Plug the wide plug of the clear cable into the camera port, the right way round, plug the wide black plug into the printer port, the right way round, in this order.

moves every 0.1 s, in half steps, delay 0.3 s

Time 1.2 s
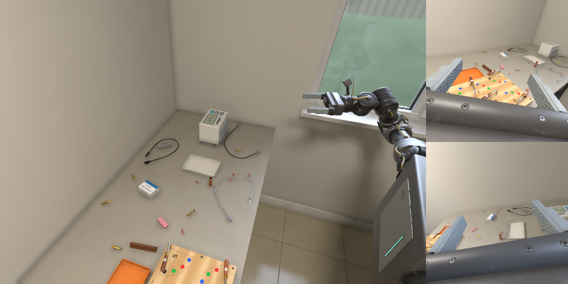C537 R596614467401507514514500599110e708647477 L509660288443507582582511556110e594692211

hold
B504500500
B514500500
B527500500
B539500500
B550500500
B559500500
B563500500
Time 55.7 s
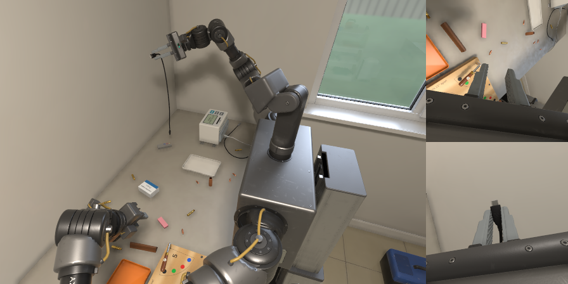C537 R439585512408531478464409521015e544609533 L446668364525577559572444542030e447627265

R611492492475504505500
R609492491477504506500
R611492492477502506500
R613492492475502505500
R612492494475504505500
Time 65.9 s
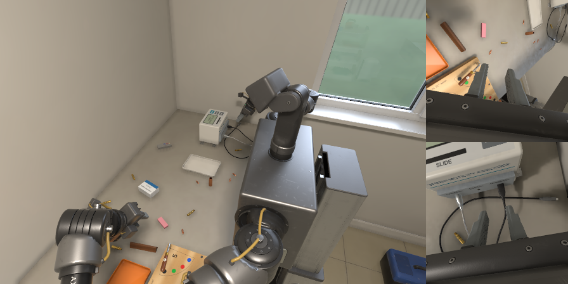C537 R545700571454587516532500595030e618638518 L447668364525577559572444542030e447627265

R521470479e521488479
R509486490499500502500e509500492
Re503500497
hold
hold
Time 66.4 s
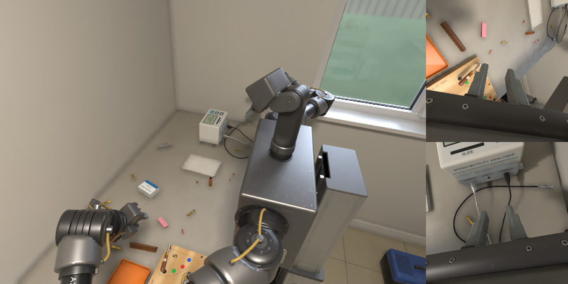C537 R555688562450585517532499595030e631635507 L447667364525577559572444542030e447627265

hold
hold
hold
hold
hold
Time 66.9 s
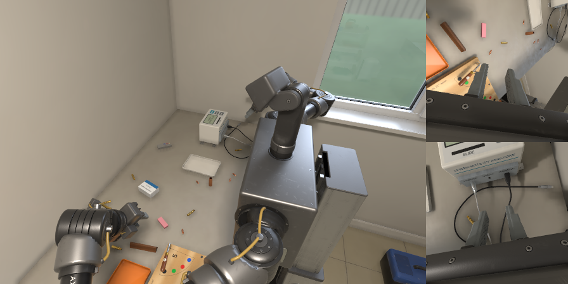C537 R555688562450585517532500595030e632635507 L447668364525577559572444542030e447626264

hold
hold
hold
hold
hold
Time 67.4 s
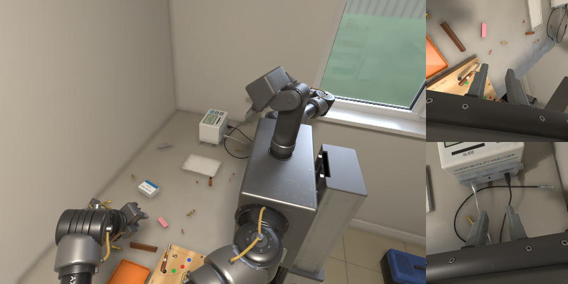C537 R555688562450585517532500595030e632635507 L447668364525577559572444542030e447626264

hold
hold
hold
hold
hold
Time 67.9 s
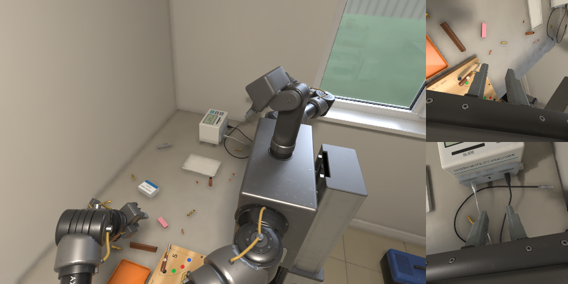C537 R555688562450585517532500595030e632635507 L447668364525577559572444542030e447626264

done
